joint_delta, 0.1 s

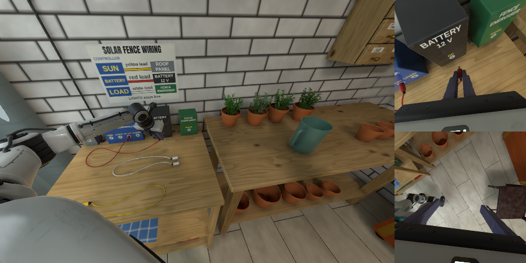R joints 114 -13 81 100 64 99 89, 340 -489 1122, 0 0 -100, 0 -100 0, 128. L joints 35 70 -39 93 57 -66 38, 537 512 867, 44 15 -89, 34 -94 0, 13. Torso joints 372. Base. Head 30 38. Camera 145 43 1354, 69 39 -61, 50 -87 0

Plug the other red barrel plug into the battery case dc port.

R502501499498498502501500 L537474471495448450606487 T498 B500500500 E499500
